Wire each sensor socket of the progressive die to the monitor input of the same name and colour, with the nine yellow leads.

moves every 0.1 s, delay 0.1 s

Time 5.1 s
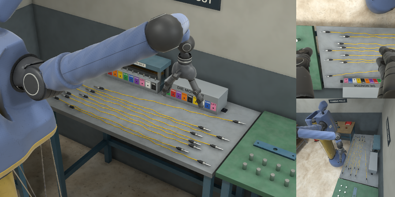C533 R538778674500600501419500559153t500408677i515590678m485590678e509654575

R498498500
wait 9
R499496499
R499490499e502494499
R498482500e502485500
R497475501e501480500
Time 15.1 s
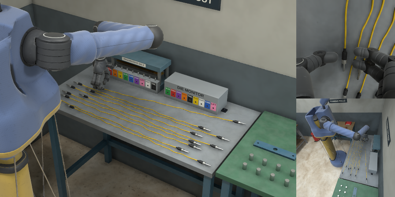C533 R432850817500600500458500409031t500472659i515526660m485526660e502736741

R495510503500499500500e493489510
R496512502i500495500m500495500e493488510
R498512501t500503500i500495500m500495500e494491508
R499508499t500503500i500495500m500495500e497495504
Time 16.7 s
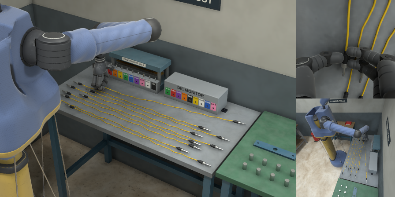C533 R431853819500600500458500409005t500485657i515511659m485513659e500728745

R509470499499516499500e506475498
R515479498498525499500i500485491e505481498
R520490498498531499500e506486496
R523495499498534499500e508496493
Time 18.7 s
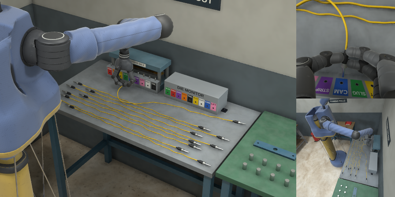C533 R464849815495600492414500551004t500485658i515510659m485513659e512720733

R501497502501500500500
R502497505501501500500
R503497506
R503498506
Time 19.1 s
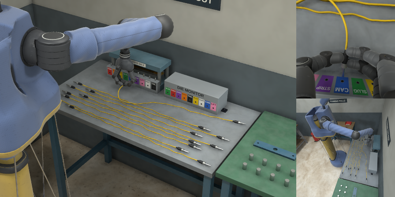C533 R465848817495600493414499551004t500485658i515510659m485513659e512720733

R504498507
R504499507
R505499508
R506498510
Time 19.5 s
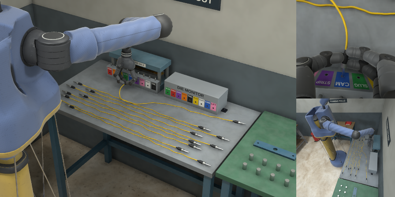C533 R467848820495600493414499552004t500485658i515510659m485513659e511720735

R507498512501500499500
R508498513502500498500
R508498514e493498507
R509498515502500499500
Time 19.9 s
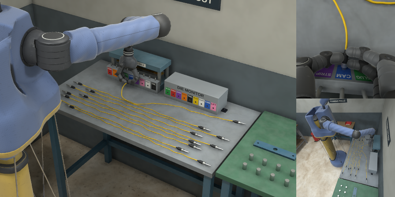C533 R470848824496600494414500551004t500485658i515510659m485513659e509720736

R507497512
hold
hold
R505497508t500518489i500485492m500484491
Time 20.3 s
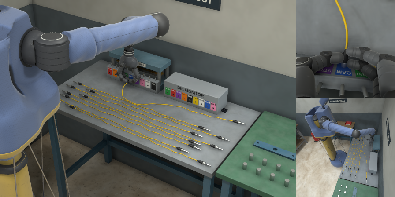C533 R471848826497600496414500550004t500485658i515510659m485513660e509720737

R502497505t500514491i500489494m500488493
R501497503t500502497i500501498m500500497
R500497502t500491502i500513501m500511500
R500497501t500487502i500516501m500513500
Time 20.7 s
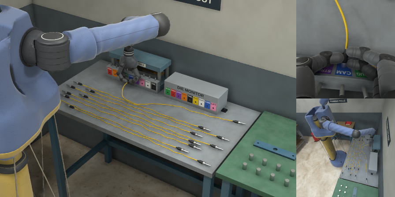C533 R471848825497600496414500551005t500485657i515510659m485513660e509720737

R498496500t500486503i500515502m500514501
R497490500t500494500i500507500m500512501
R497486499t500499499i500502500m500509501
R496486498
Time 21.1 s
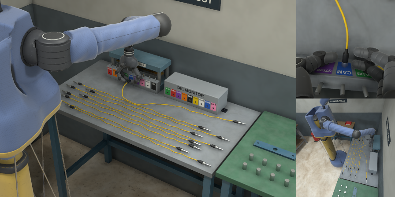C533 R471847825497600496414500551034t500471659i515527660m485528660e510718736

R493488497500499500500t500501500m500502501
R483489497500492500500m500497500
R471489498500484500500m500495500
R457490501501476500500e483491520
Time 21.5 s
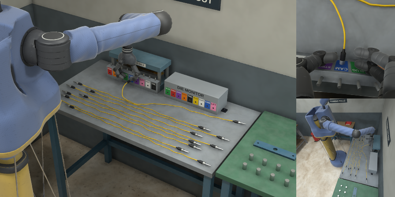C533 R467842825497600496411499547034t500472659i515527660m485531660e510716736

R447492504501469500500e477488523
R443495505501466500500e472491527
R442498504501465501500e470493528
R444499504501465501500e470494525
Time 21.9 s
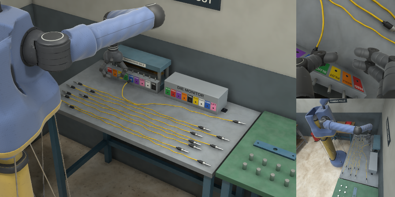C533 R446840826499600497400499504032t500472659i515527660m485526660e501711746

R444498505501465501500
R443499505501465501500
R443500505502465501500
R445507504502467500500
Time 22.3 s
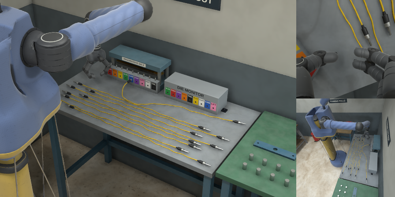C533 R421840828500600498412499452032t500472659i515527660m485526660e487708757

R449513504502470500500
R462519502501477501500e469507518
R477522501501486501500
R490516501501494501500
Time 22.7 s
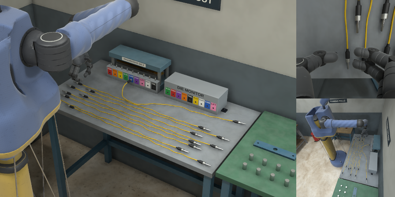C533 R399847830500600500444500417032t500472659i515527660m485526660e470710768

R497509499500498500500
R499502499
hold
hold
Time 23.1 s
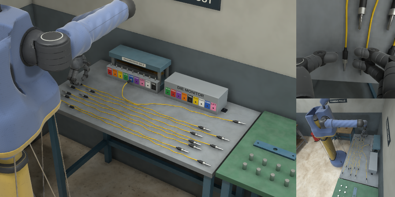C533 R398851831500600500447500415032t500472659i515527660m485526660e468712768

hold
R500502502t500503500i500496500m500496500
R500505504500499500500t500504500i500495500m500495500
R499508502m500495500
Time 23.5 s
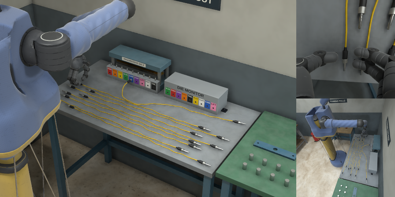C533 R398852831500600500447500415030t500473659i515526660m485525660e468712768

R499508500t500503500i500495500m500495500
R501507501t500503500
R502504503t500503500
Rt500500499m500499499
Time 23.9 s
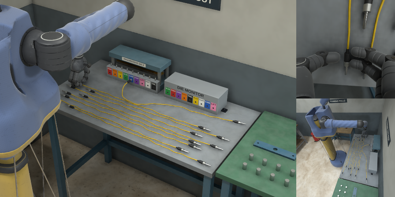C533 R398855832500600500447500415020t500477659i515520660m485519660e467715769

R499500500t500504497i500496498m500495498
Rt500507496i500493497m500493497
hold
Rt500498502i500502502m500501502
